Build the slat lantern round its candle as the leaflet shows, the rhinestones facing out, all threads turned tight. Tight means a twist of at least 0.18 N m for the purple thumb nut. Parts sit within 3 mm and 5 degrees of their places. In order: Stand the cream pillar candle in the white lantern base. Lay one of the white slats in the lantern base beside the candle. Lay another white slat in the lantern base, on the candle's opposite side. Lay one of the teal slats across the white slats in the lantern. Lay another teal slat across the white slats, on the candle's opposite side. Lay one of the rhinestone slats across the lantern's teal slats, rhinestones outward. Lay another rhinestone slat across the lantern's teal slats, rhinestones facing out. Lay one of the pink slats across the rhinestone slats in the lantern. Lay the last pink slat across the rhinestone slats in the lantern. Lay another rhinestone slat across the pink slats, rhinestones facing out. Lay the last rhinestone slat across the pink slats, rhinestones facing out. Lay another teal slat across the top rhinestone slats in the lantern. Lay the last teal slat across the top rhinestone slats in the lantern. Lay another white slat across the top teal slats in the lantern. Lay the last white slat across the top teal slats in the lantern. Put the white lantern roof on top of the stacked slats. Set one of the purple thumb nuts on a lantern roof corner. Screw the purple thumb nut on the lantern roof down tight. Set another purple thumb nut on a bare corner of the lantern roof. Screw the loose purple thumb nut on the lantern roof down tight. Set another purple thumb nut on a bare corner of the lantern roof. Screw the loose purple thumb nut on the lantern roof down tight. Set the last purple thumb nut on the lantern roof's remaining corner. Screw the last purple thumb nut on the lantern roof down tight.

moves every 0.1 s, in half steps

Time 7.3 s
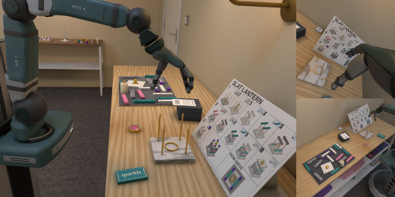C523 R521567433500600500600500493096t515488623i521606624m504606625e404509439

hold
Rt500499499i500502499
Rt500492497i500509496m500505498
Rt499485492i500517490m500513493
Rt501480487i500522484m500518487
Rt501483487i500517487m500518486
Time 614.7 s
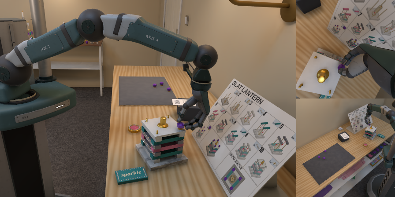C523 R535597429441580490579560513021t515529624i521565625m504565625e458521438

R495500511500438500500
R494500509500438500500
R494500509500440500500
R493500507500440500500
R492498506500440500500
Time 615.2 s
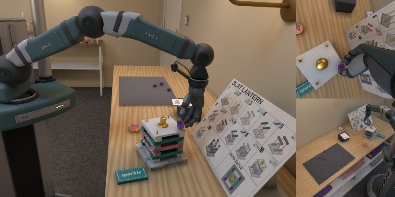C523 R534597430456580459559560554021t515529624i521565625m504565625e457519441

R490500507500438500500
R490500507500438500500
R491500504500440500500
R491498501500442500500
R490500503500442500500
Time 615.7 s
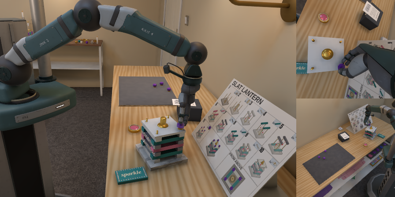C523 R533597431485580442521560577021t515529624i521565625m504565625e454513444

R487500502500438500500
R484500499500418500500
R482498496501396502500
R483498493501388502500
R483500490500396500500
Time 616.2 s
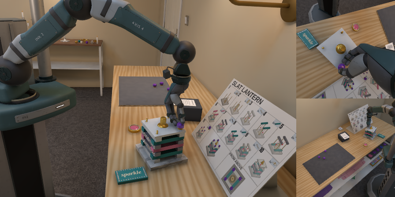C523 R531597430534580451454560566021t515529624i521565625m504565625e447505445

R490500493500436500500
R498500497500476500500
hold
Ri500501500
Rt500504500i500495500m500496500
R501504494
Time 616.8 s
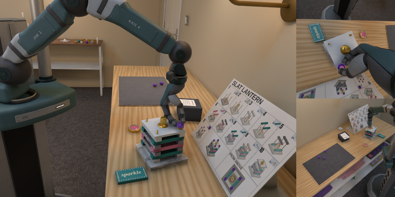C523 R531597430544580458443560555020t515529624i521564625m504564625e445503444

R504506492500502500500t500504500m500496500
R504506492t500499500i501500500m500496500
Rt500501500i500498499m500499500
R503508493500504500500t500505498i500495498
R504508495500510500500t500506498m500498499
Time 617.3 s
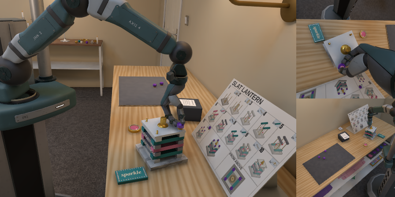C523 R531597430543580458443560556014t515532624i521561625m504561625e446504444

R507506495500524500500i500495499
R508506497500542500500t501505499
R513506501500572500500
R517506500500598500500
R520506498500612500500
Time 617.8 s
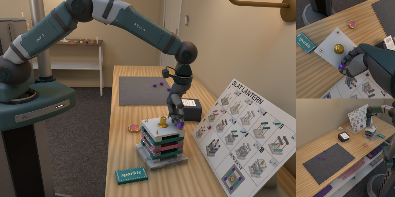C523 R531597430516580442478560577014t514533624i521561625m504562625e450508445

R521506495499616498500
R519506489499620498500
R515506487500616500500
R511506487500596500500
R508506487500574500500
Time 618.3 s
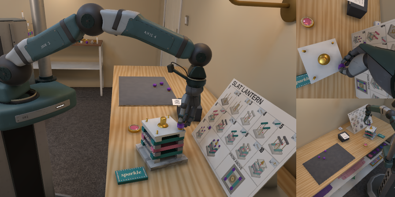C523 R534597430460580455553560560013t515533624i521561625m504562625e456517442

R504506488500564500500
R504506488500562500500
R501506487500562500500
R501506487500564500500
R499506488500564500500
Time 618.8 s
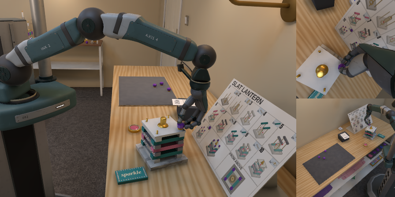C523 R535597429442580484577560521013t515533624i521560625m504562625e457520439

R496506488500562500500
R496506488500562500500
R495506489500562500500
R495506489501562502500
R493506490501566502500
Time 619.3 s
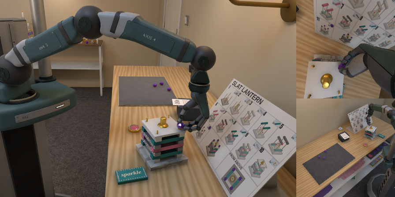C523 R535597428443580517577560477013t515533624i521560625m504562625e456518436

R492506489500586500500
R488504486500608500500
R485504489501616502500
R483504493501618502500
R482504496500616500500
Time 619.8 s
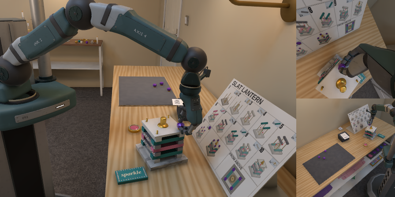C523 R534597426480580557527560425013t515532624i521560625m504562625e450510435

R483504500500614500500
R483504504501612502500
R486504508501612502500
R488504511500610500500
R491504511500608500500
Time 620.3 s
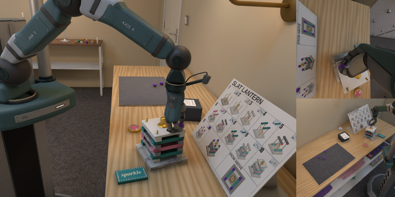C523 R531597426539580546450560438013t514532624i521560625m504562625e443502437

R493504515501608502500
R498504514501600502500
R501504509500564500500
hold
R506504501
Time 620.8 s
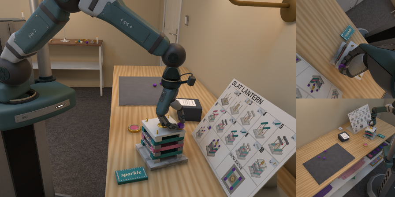C523 R530597427559580513422561483013t514533624i521560625m504562625e442500440

hold
Rt501504499i500497499m500498499
R504502499t500501500i500499500m500499500
R503498498500500500500t500499500i500501500m500501500
R500496497500494500500t500497500i500503500m500503500
R499496496500482500500
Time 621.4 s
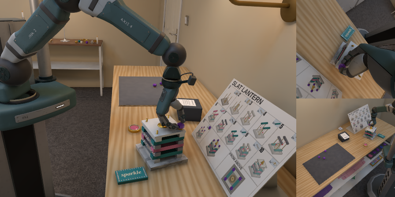C523 R530597427559580514423560481016t514532624i521562626m504563625e441500440

R503496490500448500500
R510498486500414500500i500503500
R512500486500398500500t501499500i500502500
R515500487500392500500t501499501
R516500491500390500500
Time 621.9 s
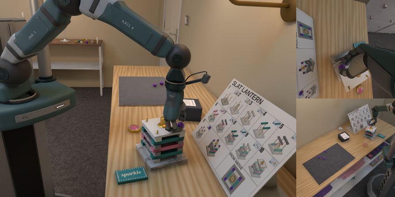C523 R532596425533580550456560433021t514529624i521565626m504565625e444503437

R518502494500388500500
R522500499500386500500
R520500503500388500500
R513500505500408500500
R509500506500430500500
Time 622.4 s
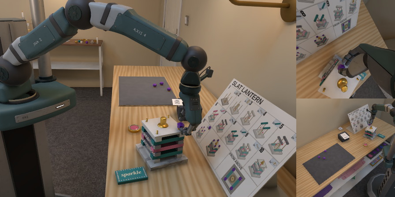C523 R534597425475580555532561427021t515529625i521565626m504565625e451512434

R507498507499440498500
R507500507499440498500
R506500508500440500500
R506500508500440500500
R505500511500440500500
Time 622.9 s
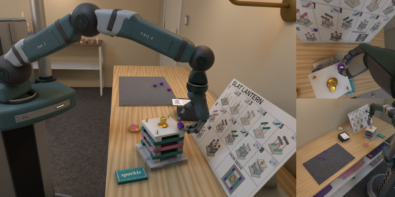C523 R535597427450580533567560456021t515529625i521565626m504565625e455517435

R504500512500440500500
R503500510500440500500
R501500509500438500500
R500500510500438500500
R498500511500440500500
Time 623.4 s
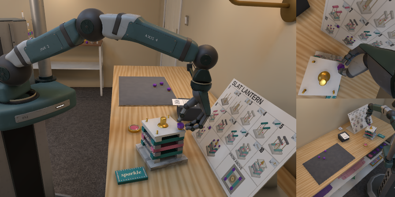C523 R536597428440580500580560500021t515529625i521565626m504565625e458520438

R498500511500440500500
R497500510500438500500
R494500509500438500500
R494498509500440500500
R493498507500440500500
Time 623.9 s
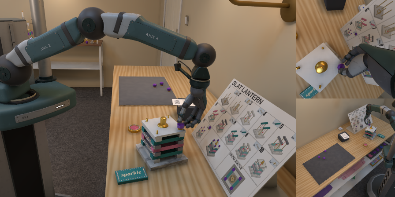C523 R535597430450580467567560543021t515529625i521565626m504565625e457519441

R491500509500440500500
R490500507500438500500
R492500506500438500500
R491500504500440500500
R490500503500442500500
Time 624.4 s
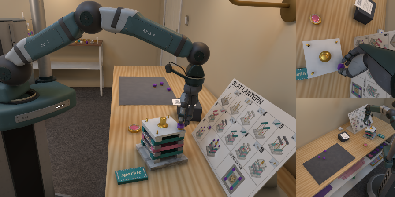C523 R534597431476580445533560573021t515529625i521565626m504565625e455515443

R488498501500442500500
R488500501501438502500
R486500500501418502500
R480500497500396500500
R480498492500388500500
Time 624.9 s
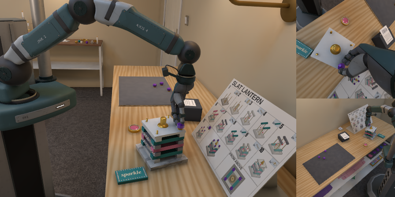C523 R532597431518580442477560576021t515529625i521565626m504565625e449507445

R485498489500396500500
R493500493500434500500
hold
hold
hold
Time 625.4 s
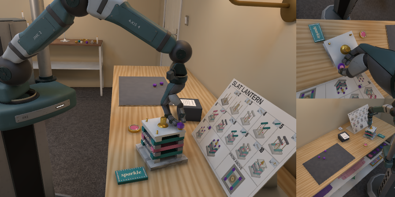C523 R531596430544580458443560556021t515529625i521565625m504565625e445503444

R501506494t500506500i500495500m500496500
R503510493
R503508493t500506500i500499500m500495500
R503506493500502500500t500501499m500495500
R503508493500504500500t500502499i501498499m501500500
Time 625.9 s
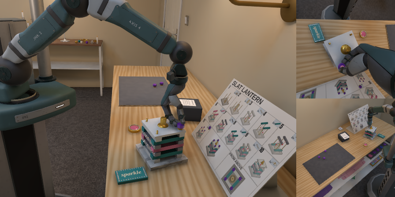C523 R531597430543580458443560556014t515532625i521563626m503561626e446504444

R504508495500510500500t501506498i500495499m501499499
R505506497500524500500t501509498i500494499m501498499
R508506497500542500500
R512506499500572500500
R517506500500598500500
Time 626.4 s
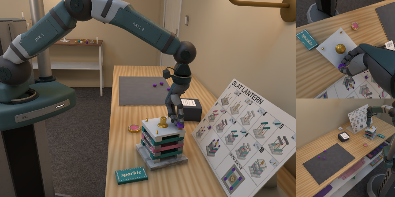C523 R531597430522580444471560574012t514535624i521561626m504562625e448506445

R519506499500612500500t502506498
R518506494500616500500
R517506490500618500500
R516506488500616500500
R512506486500598500500
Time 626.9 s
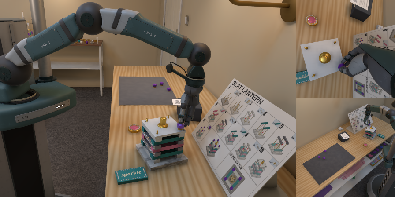C523 R534597430463580452549560563011t515535624i521561626m504562625e456516443

R508506487500576500500
R504506488500564500500
R504506488500562500500
R501506487500562500500
R501506487500562500500
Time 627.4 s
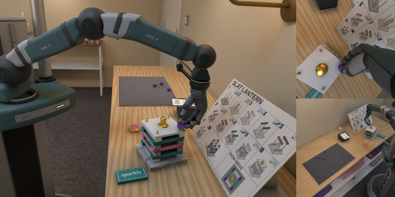C523 R535597429443580481576560526011t515535624i521561626m504562625e457520440

R501506487500562500500
R499506488500562500500
R496506488500562500500
R496506488500562500500
R495506489500562500500t502505499i500495498m500497499
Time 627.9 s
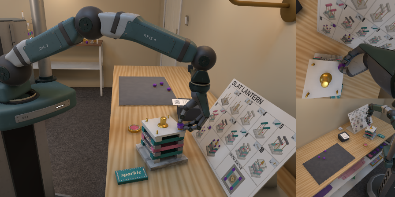C523 R535597428442580514578560482011t515535624i521560626m504561625e457519437

R495506489500566500500
R492506489501586502500
R489504488501608502500
R485504489500618500500
R484504492500618500500
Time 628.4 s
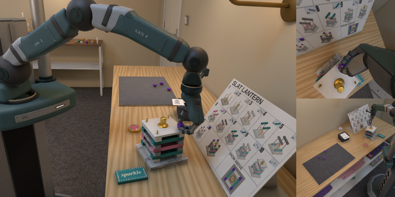C523 R534597426474580554535560428011t515534624i522559625m504561625e452512435

R485504496500616500500
R484504499500614500500
R483506504501612502500t503506499i499498500
R486506508501612502500
R488506511501610502500
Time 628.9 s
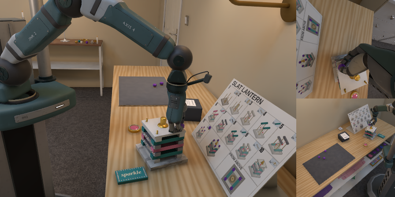C523 R532597426534580550456560433010t514535624i521559625m504561625e444503436

R492506513501610502500
R493506515501608502500
R498506514500600500500
R503506510500564500500
hold
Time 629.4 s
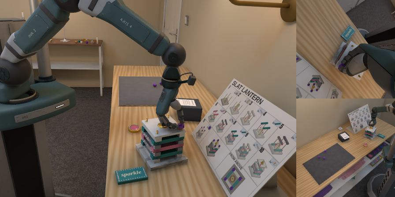C523 R530597427559580513422561483010t515535624i521559625m504562625e442500440

hold
hold
R504504499t502502499i500498499m500498499
R503500500500500500500t500499500i500499500m500499500
R502498499500494500500t500498500i500502500m500502500
R501496494500482500500t500496500i500505500m500505500
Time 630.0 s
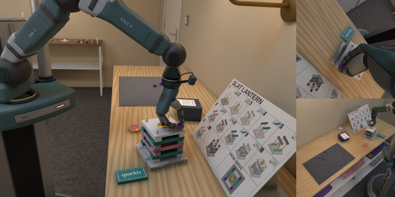C523 R530597427558580515423560480012t515534624i521561625m504563625e441500440

R505498489500450500500t500495500
R508500487500414500500m500502500
R512500486500396500500t500497500i500502500
R515500487500392500500m500499500
R517500490500390500500
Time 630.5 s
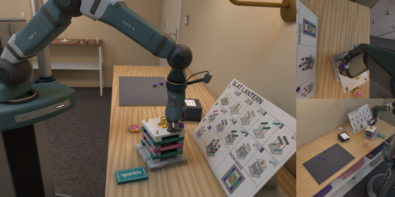C523 R532597425533580551457560433021t514529624i521565625m504566625e444503437

R518500494500388500500
R519500499500386500500
R518500504500390500500
R515500507500408500500
R512500506499428498500
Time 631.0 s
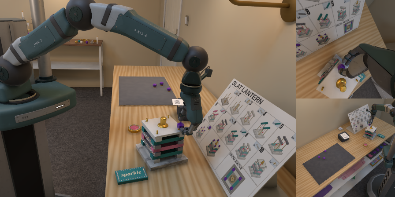C523 R535597426472580553537560429021t514529624i521565625m504565625e451512434

R509500506500438497500
R507500507500442500500
R506500508500442500500
R506500508500440500500
R504498509500440500500
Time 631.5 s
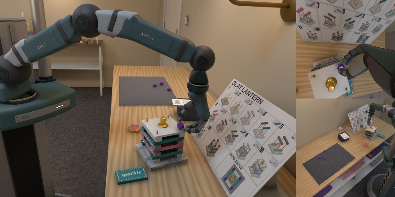C523 R535597427448580530569560460021t514529624i521565625m504565625e455517435

R503500510500440500500
R503500510500438500500
R500500510500438500500
R500500510500440500500
R501500512500440500500
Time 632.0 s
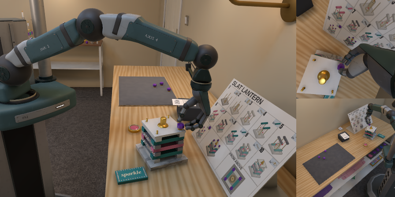C523 R535597428440580497580560504021t514529624i521565625m504565625e457520437

R498500511500438500500
R495500511500438500500
R494500509500438500500
R494498509500438500500
R493498507500440500500
